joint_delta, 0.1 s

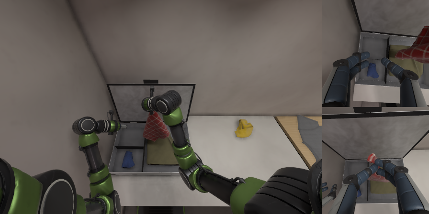R joints -32 17 129 19 -98 115, 528 46 517, 61 1 -79, 5 -100 3, 0, tips 0 -3 145, 12 7 147, -12 9 144. L joints 20 -5 134 50 -109 85, 464 253 386, 47 0 -88, 0 -100 0, 25, tips 0 22 145, 12 -21 146, -12 -21 146. Torso joints 837. Base. Head 0 52. Camera 109 1 1036, 62 0 -79, 0 -100 0

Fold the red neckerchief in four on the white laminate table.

R522490518517482478501t500514493i500486494m500495498 L498500494498505495499t500500500i500500500m500500500 B500500500
